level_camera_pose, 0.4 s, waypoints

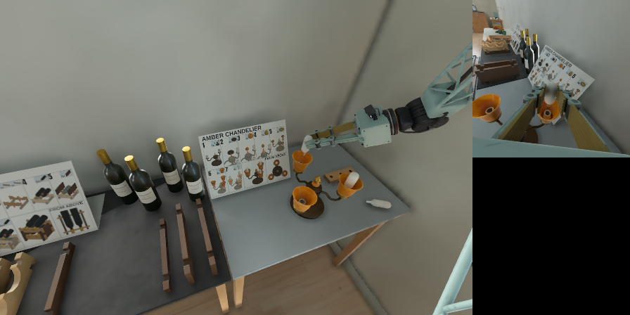R 302 488 608, -83 50 24, 28 0 96, 31. Base. Camera 780, 0 69 72, 100 0 0
R576622402417550524528500596031 B500500500

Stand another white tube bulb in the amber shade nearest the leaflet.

R576628402417550524528500596028
